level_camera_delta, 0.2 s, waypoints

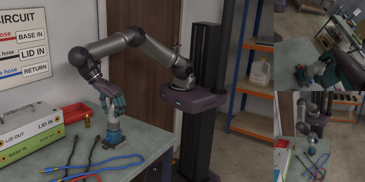R -88 445 897, 0 100 0, 97 0 -23, 33, tips 13 24 124, 21 74 125, 4 71 125, -13 67 122, -27 70 109. Base. Camera 582, 0 37 93, 100 0 0

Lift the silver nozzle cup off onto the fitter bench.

R500500500500502500485t505527491i499480495m500494498r500500500l500500500 B500500500
